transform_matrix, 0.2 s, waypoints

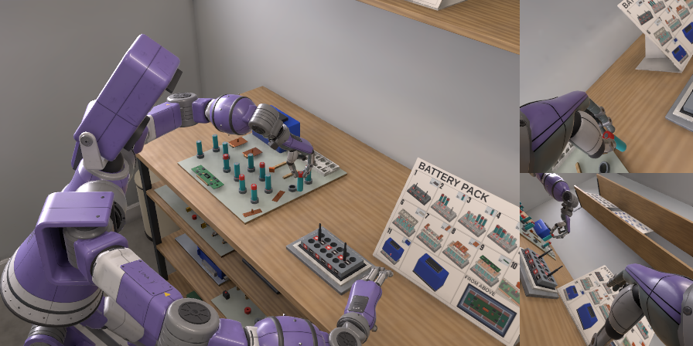R 657 -246 151, 56 48 -68, 21 71 68, 96, tips 15 -12 123, 21 106 124, 4 106 125, -13 107 122. L 565 293 130, 0 0 -100, -98 -19 0, 9, tips 15 -33 124, 25 -56 125, 6 -59 126, -10 -42 57. Base. Camera 367 -1087 1105, 4 82 -57, 100 -8 -3
right matrix: -0.801 0.211 0.560 0.657 0.521 0.706 0.479 -0.246 -0.295 0.676 -0.675 0.151; gripper: 0.096; thumb: 0.015 -0.012 0.123; index: 0.021 0.106 0.124; middle: 0.004 0.106 0.125; ring: -0.013 0.107 0.122
left matrix: 0.194 -0.981 0.000 0.565 -0.981 -0.194 -0.002 0.293 0.002 0.000 -1.000 0.130; gripper: 0.009; thumb: 0.015 -0.033 0.124; index: 0.025 -0.056 0.125; middle: 0.006 -0.059 0.126; ring: -0.010 -0.042 0.057
base: 0.000 0.000 0.000

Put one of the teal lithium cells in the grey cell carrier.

right matrix: -0.801 0.210 0.561 0.656 0.521 0.706 0.480 -0.246 -0.295 0.677 -0.675 0.151
left matrix: 0.177 -0.984 0.000 0.575 -0.984 -0.177 -0.002 0.243 0.002 0.000 -1.000 0.139; gripper: 0.000; thumb: 0.017 -0.047 0.120; index: 0.023 -0.050 0.123; middle: 0.006 -0.053 0.123; ring: -0.011 -0.043 0.056
